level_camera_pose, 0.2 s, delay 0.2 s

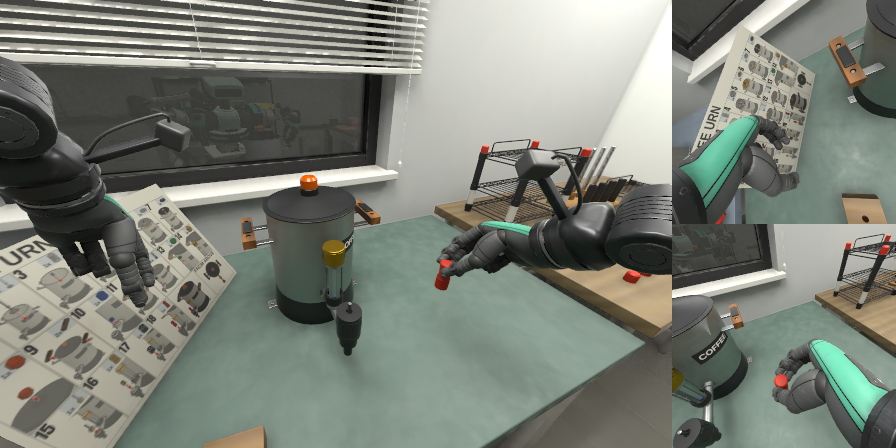R 187 252 319, -61 78 17, 36 7 93, 14, tips 15 32 124, 23 61 125, 6 61 125, -10 43 56, -22 42 51. L -259 224 239, 17 96 -22, 60 -28 -75, 44, tips 15 -18 125, 23 -77 126, 6 -76 126, -10 -40 66, -22 -39 60. Base. Head 0 12. Camera 1194, 0 48 88, 100 0 0
R547563330439578517536507593014t500500500i500500500m500500500r500500500l500500500 L435556310517596478560472425044t500500500i500500500m500500500r500500500l500500500 B500500500 E500500

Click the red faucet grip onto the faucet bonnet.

R522559324440578518536506593000t500515495i499493498m500490496 L435556310518596478560472425044l500500499
